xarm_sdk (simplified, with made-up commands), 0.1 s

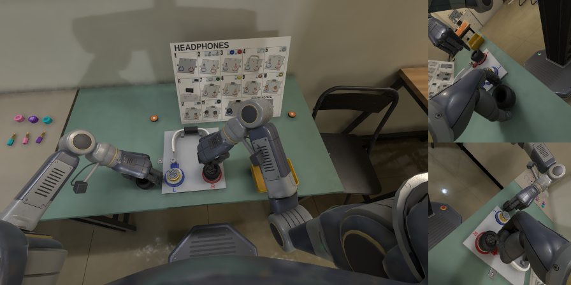R 342 -21 891, 0 0 -100, -18 98 0, 0, tips 21 45 80, 17 48 125, 6 43 75, -10 40 66, -23 39 60. L 336 211 826, 0 0 -100, 17 99 0, 74, tips 15 -2 124, 24 -91 126, 6 -91 126, -10 -41 59, -22 -40 55. Base. Head -5 60. Camera 99 -5 1456, 50 -5 -87, -9 -100 0
right.set_servo_cartesian([342.3, -20.5, 891.0, -179.9, -0.2, -169.7])
right.set_gripper_position(0)
right.move_thumb(21.3, 44.5, 80.3)
right.move_index(17.2, 48.0, 124.6)
right.move_middle(6.3, 43.4, 74.6)
right.move_ring(-10.3, 40.0, 66.1)
right.move_little(-22.6, 39.1, 59.7)
left.set_servo_cartesian([336.2, 211.1, 825.6, -179.9, 0.0, 170.2])
left.set_gripper_position(654)
left.move_thumb(14.8, -1.8, 124.5)
left.move_index(23.9, -90.5, 125.8)
left.move_middle(6.2, -90.7, 125.7)
left.move_ring(-10.4, -41.5, 59.5)
left.move_little(-21.7, -39.7, 54.8)
base.move(0.0, 0.0, 0.0)
head.move(-5.1, 59.9)

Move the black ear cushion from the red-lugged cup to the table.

right.set_servo_cartesian([342.5, -20.6, 890.9, -180.0, -0.2, -169.7])
right.move_thumb(21.5, 44.4, 81.0)
right.move_index(17.0, 48.0, 124.9)
right.move_middle(6.0, 43.6, 74.7)
right.move_ring(-10.3, 40.0, 66.0)
left.set_servo_cartesian([336.7, 210.9, 826.7, -179.9, 0.0, 170.2])
left.set_gripper_position(666)
left.move_thumb(14.8, -1.9, 124.5)
left.move_index(23.9, -91.4, 125.7)
left.move_middle(6.1, -91.8, 125.6)
left.move_ring(-10.4, -40.9, 63.4)
left.move_little(-21.7, -39.7, 56.6)
head.move(-5.1, 59.8)
